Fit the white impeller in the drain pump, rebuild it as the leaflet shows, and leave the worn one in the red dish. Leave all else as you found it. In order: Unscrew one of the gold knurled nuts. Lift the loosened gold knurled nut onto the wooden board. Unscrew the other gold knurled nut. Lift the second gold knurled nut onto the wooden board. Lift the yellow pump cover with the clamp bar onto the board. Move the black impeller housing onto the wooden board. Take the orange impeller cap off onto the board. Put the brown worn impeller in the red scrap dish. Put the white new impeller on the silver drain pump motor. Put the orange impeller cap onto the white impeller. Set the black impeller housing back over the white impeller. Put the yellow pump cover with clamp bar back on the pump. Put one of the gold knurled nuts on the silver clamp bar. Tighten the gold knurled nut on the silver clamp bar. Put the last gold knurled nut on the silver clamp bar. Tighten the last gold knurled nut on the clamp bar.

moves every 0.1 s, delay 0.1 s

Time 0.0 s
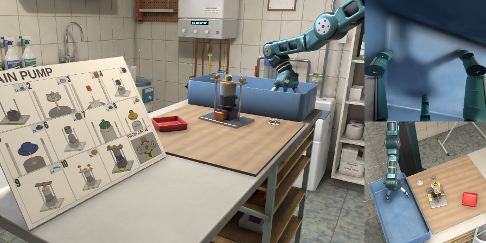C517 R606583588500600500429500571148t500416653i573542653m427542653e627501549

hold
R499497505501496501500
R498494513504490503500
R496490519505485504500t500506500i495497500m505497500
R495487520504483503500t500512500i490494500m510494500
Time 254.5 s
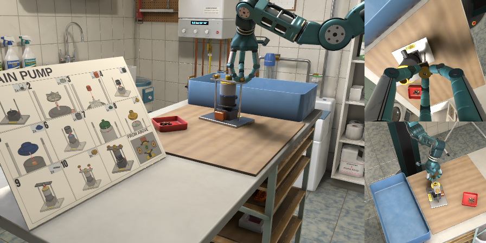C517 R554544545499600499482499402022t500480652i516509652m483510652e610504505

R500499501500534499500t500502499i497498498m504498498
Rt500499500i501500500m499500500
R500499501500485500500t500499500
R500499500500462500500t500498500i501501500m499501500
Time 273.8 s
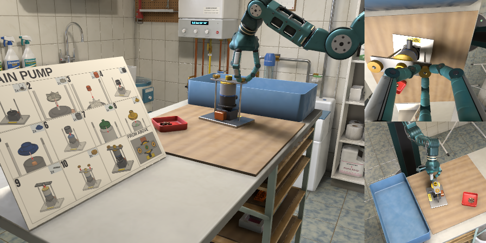C517 R554544545500600499534499406022t500480652i516509652m483510652e618511505

R500500500501558499500
R500499500500557500500
R500499500500553500500t500508497i491495496m510494495
R500499501500535500500t500503499i497498499m504498499
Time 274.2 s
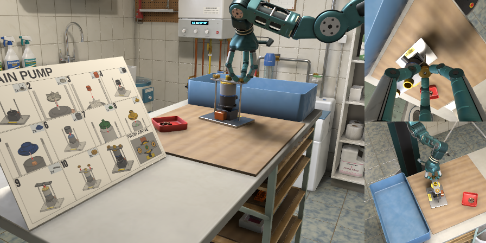C517 R554544545500600500453499412022t500480652i516509652m483510652e608500506

R500499500500512500500t500499500i501500500m499500500
R500499500500484500500t500499500
R500500500500462500500t500498500i501501500m498501500
R500500500500449500500t500498500i502501500
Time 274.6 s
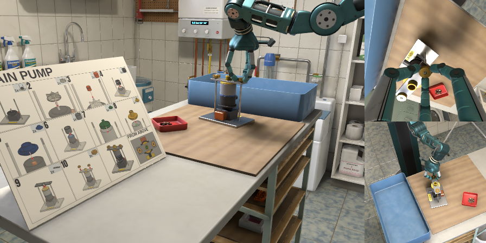C517 R553544545500600500450500413026t500478653i518511652m482510653e605495507

R501500500500444500500t500497499i502501499m497502499
R501500500500441500500
R501501501500442500500t500503500i498499500m503498500
R501500501500444501500
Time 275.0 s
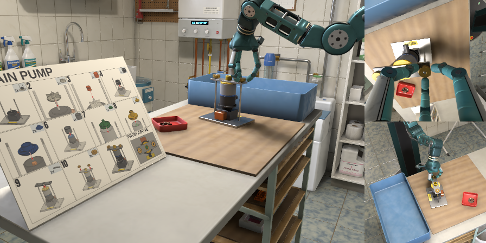C517 R554544544501600499528499404031t500475652i520512652m479512652e614508505

R501500501500448501500i497498501
R500500501501465501500t500499500i496498500m501500500
R500500500500488501500t500503499i497498499m504497498
R500500500499516500500t500507497i492495495m510494495
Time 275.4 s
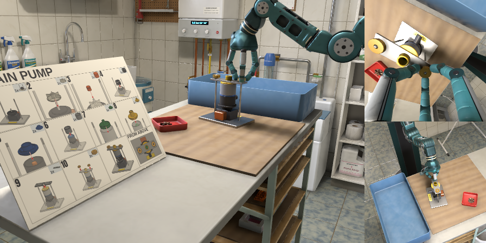C517 R554544545500600501578500438026t500478652i518510653m482511653e621514507

R500501500499538500500t500511495i487493492m515492492
R500500500500551499500t500507497i492495496m510494495
R500500500501557499500m510494495
R500500500501559499500t500507497i491495495m512493494
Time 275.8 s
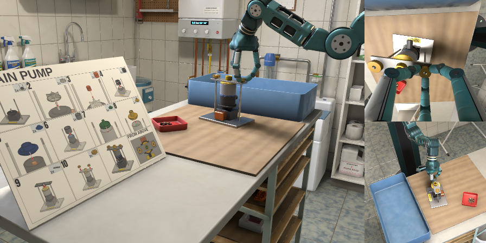C517 R554544545500600499534499406022t500480652i517510652m483510652e618511506

R500499500500559500500t500509496i489494494m513492493
R500499500500557500500i488493494m514492493
R500499500501552500500t500507497i491495496m510494495
R500499500501534499500t500502499i497498499m504498499
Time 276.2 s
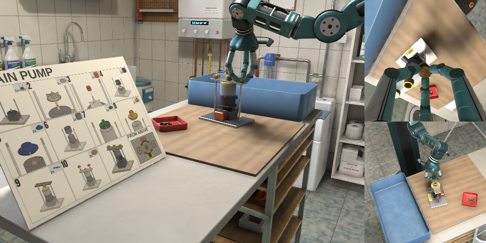C517 R554544545500600499453499412022t500480651i516510651m483510652e608500506

R500499500500512500500t500499500i501500500m499500500
R500499500499485500500t500498500i501501500m499501500
R500500500499462500500t500498500i501501500m498501500
R500500500500448500500t500498500i502501500m498501500
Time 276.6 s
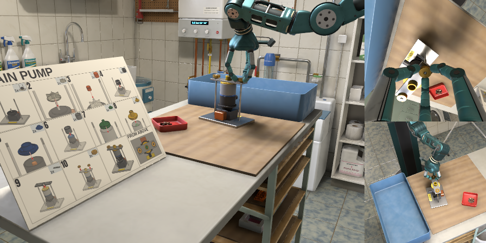C517 R553544545500600499449499414026t500478652i518511652m482511653e605495507

R501500500500443500500t500498500
R501500500500442500500t500499500m498501500
R501500501500442501500t500501501i498499501m503498500
R501500501500444501500t500503501i496498501m505497500
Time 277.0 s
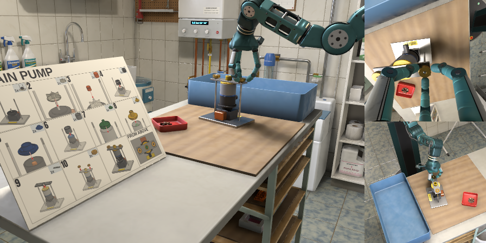C517 R553544544501600499528499404030t500476652i520511652m480512653e614508505

R501500501500448501500t500504500i496498500
R500500501501465501500t500505500i495497500m501499500
R500500501500487501500t500503499i496498498m504498498
R500501500499516500500t500505498i491495496m510494495
